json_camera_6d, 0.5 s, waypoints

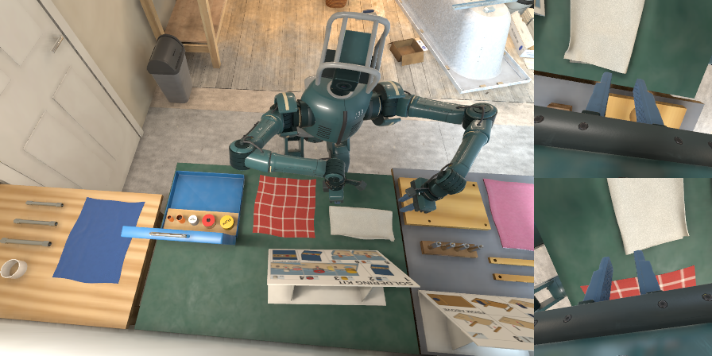R 267 71 1016, 26 46 85, -10 89 -45, 30. L 509 99 997, -25 42 87, 10 -89 45, 30. Base. Camera 1899, -1 -45 -89
{"right": {"position": [0.267, 0.071, 1.016], "rotation": [0.960, -0.037, -0.279, -0.097, 0.888, -0.450], "gripper": 0.030}, "left": {"position": [0.509, 0.099, 0.997], "rotation": [-0.964, -0.198, -0.176, 0.099, -0.886, 0.453], "gripper": 0.030}, "base": [0.000, 0.000, 0.000]}

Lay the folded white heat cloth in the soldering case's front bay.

{"right": {"position": [0.282, 0.115, 1.087], "rotation": [0.963, -0.089, -0.254, -0.035, 0.895, -0.444], "gripper": 0.030}, "left": {"position": [0.486, 0.131, 1.076], "rotation": [-0.968, -0.149, -0.201, 0.042, -0.889, 0.456], "gripper": 0.030}, "base": [0.000, 0.000, 0.000]}
